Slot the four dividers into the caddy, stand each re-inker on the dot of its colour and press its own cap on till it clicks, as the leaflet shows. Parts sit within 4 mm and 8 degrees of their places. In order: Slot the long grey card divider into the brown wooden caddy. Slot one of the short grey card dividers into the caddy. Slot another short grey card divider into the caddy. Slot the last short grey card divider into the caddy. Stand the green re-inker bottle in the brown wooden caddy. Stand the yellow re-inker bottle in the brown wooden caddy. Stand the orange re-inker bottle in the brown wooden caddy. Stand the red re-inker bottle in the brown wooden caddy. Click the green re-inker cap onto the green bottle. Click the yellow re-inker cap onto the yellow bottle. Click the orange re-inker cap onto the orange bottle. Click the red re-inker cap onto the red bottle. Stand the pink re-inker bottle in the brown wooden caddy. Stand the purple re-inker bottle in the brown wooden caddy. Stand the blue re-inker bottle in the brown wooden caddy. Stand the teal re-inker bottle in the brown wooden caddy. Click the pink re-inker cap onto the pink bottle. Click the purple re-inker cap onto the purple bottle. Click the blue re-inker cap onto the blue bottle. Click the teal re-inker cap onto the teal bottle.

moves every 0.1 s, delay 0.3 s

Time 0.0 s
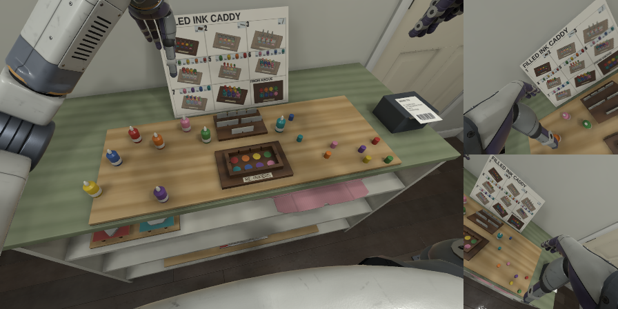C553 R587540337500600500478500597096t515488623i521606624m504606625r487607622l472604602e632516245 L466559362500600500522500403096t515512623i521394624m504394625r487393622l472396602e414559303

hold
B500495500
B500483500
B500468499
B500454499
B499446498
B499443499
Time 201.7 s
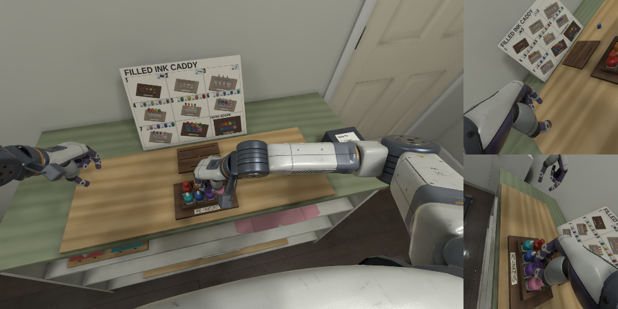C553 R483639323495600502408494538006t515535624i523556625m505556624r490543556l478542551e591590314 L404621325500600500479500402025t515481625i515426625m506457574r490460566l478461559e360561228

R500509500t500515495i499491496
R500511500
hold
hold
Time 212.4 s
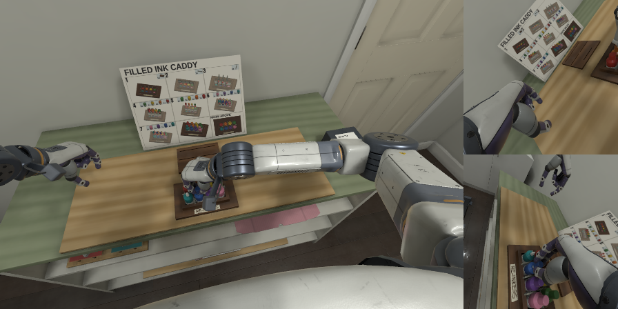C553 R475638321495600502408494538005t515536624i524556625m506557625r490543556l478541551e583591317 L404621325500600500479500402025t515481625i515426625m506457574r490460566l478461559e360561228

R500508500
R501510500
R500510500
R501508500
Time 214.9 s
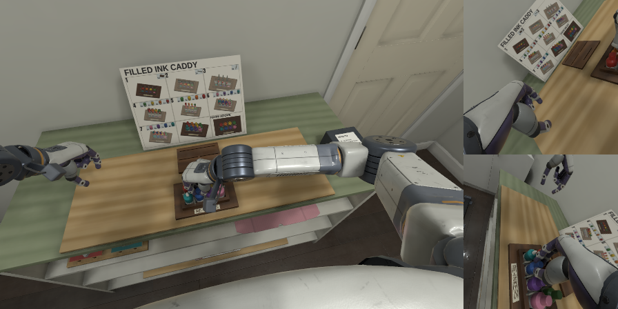C553 R475640322494600503408494538007t514535624i524557625m505558625r490543556l478541551e583593317 L404621325500600500479500402025t515481625i515426625m506457574r490460566l478461559e360561229

Ri500502500r500500503l500499503
Rt501499500r500498506
Rm501500500r500499504l501497504
Ri500501500r500498505l501499504
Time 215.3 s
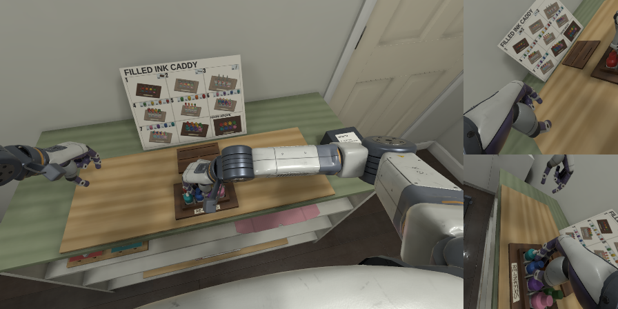C553 R475640321495600502408494538016t514531624i524561625m505563625r490543556l478541551e583593316 L404621325500600500479500402025t515481625i515426625m506457574r490460566l478461559e360561228

Rr500499504l501499504
R500498500r500498503
R500490500r500500502l500500502
R503481502t500494500i500506500m500506500r500500502e503488506
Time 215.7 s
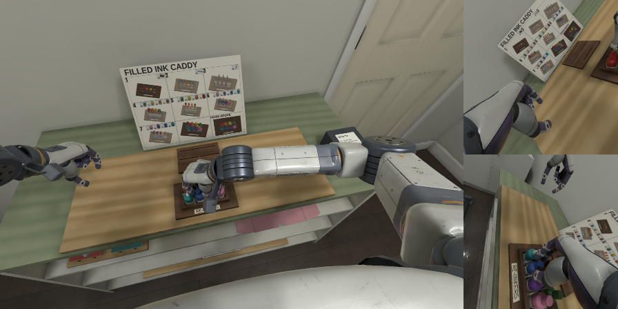C553 R475640321495600502408494538017t515530624i524563625m506563625r490542561l479539556e583593316 L404621325500600500479500402025t515481625i515426625m506457574r490460566l478461559e360561228

R513476509l500500501e513480506
R525476517
R535485524m500502500
R541495529
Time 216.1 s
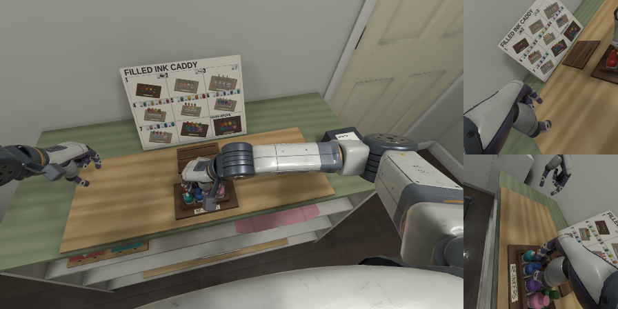C553 R475637322495600502408494538020t515529624i524564625m506564625r490541565l479539559e583591317 L404621325500600500479500402025t515481625i515426625m506457574r490460566l478461559e360561228

R544502530
R545503531
R545503531
R544504531
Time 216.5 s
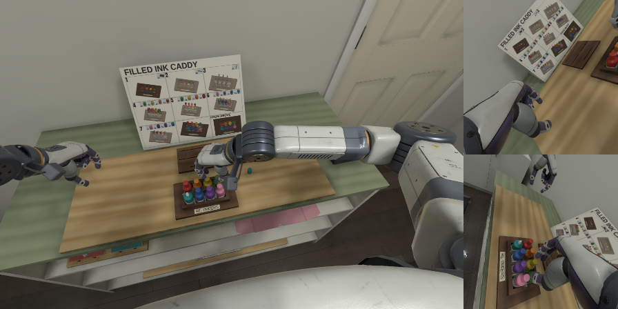C553 R487630330495600503408494538029t515525624i524569625m506569625r490541566l479539559e595582316 L404621325500600500479500402025t515481625i515426625m506457574r490460566l478461559e360561228

R542509529
R538516526e517490487
R526527518e508499492
R512534509e500507497
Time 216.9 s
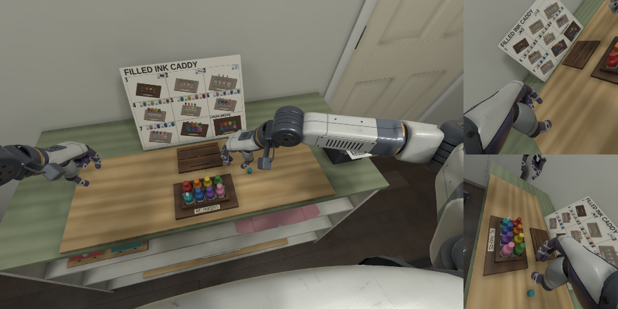C553 R505631343495600502408494538029t515525624i524569625m506569625r490541566l479539559e609575309 L404621325500600500479500402025t515481625i515426625m506457574r490460566l478461559e360561228

R503533501
R500525500500500500500
R500514500
R500506500
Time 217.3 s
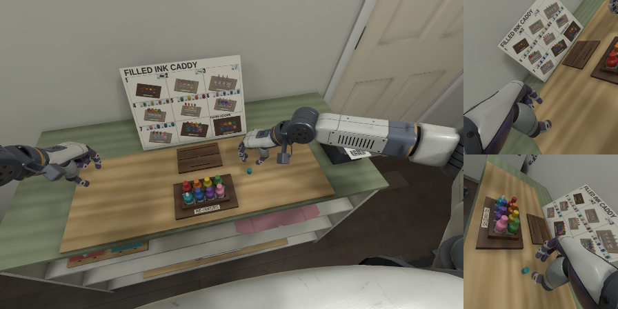C553 R516641350494600502408494538029t515525624i524569625m506569625r490541566l479539559e612574305 L404621325500600500479500402025t515481625i515426625m506457574r490460566l478461559e360561228

R500502500
hold
hold
hold
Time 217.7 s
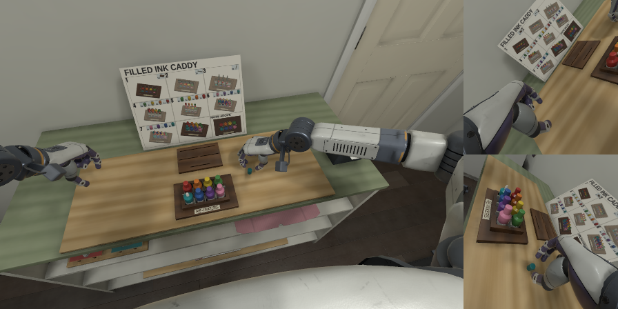C553 R517648350494600502408494538029t515525624i524569625m506569625r490541566l479539559e611577305 L404621325500600500479500402025t515481625i515426625m506457574r490460566l478461559e360561228

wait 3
R498506499
R497512498
R498516497
R499515499
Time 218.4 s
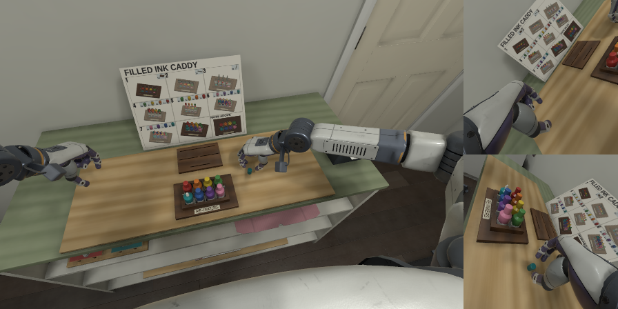C553 R516648350494600502408494538029t515525624i524569625m506569625r490541566l479539559e611577305 L404621325500600500479500402025t515481625i515426625m506457574r490460566l478461559e360561228

R500510499
R500504500
hold
Rt500505500i500495500m500495500
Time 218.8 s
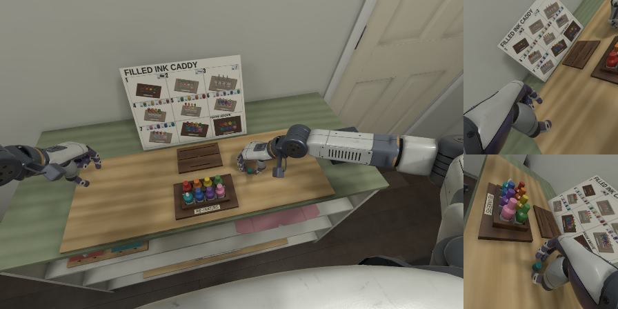C553 R516654350494600502408494538029t515525624i524569625m506569625r490541566l479539559e610580305 L404621325500600500479500402025t515481625i515426625m506457574r490460566l478461559e360561228

hold
Rt500505500i500495500m500495500
Rt500504500i500495500m500495500
Rt500504500i500495500m500495500
Rt500504500i500495500m500495500
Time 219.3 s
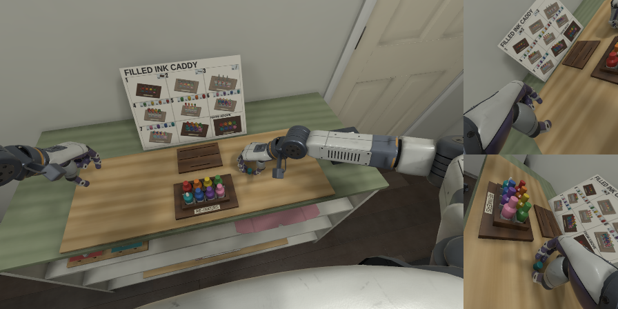C553 R516655350494600502408494538022t515528624i524565625m506566625r490541566l479539559e610580305 L404621325500600500479500402025t515481625i515426625m506457574r490460566l478461559e360561228

Rt500504500i500494500m500495500
Rt500504500i500494500m500495500
R500498500t500499500i500494500m500500499
R500490500t501507498i499497499m500497498r500500499
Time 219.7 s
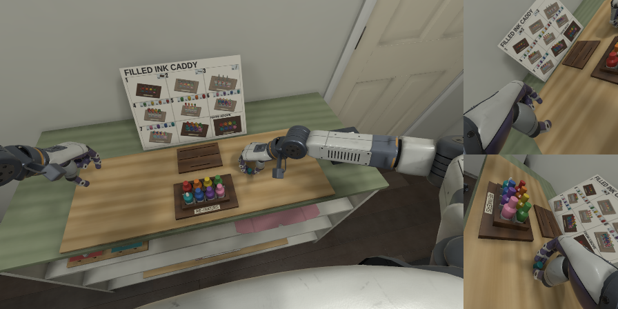C553 R516655350494600502408494538012t515533624i524560626m506560625r490541566l479539559e610580305 L404621325500600500479500402025t515481625i515426625m506457574r490460566l478461559e360561228

R500478500t501515495i498496497m499494497r500500497l501501498
R500464500t502516495
R498455499t502513496i499495498r500500497l501500497
R488456493500499500500t502512496i499493498m500493497r500500497l500500497
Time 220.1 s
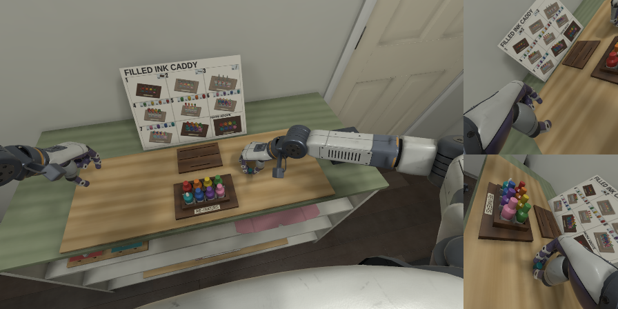C553 R516653350494600502408494538010t515532625i524555626m507558625r490541566l479539559e610580305 L404621325500600500479500402025t515481625i515426625m506457574r490460566l478461559e360561228

R475464485500498500500e493491511
R462478477500498500500t501513496m500492497r500500497l500500498
R454491473500498500500r500500497l500501498
R450499470499497500500i498493497l500501498
